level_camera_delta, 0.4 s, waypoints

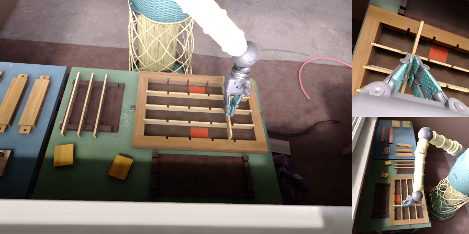R 291 747 489, 0 93 -37, -100 0 1, 6. Camera 836, 9 86 51, 99 -10 0

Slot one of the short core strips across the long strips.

R529508499500500499494
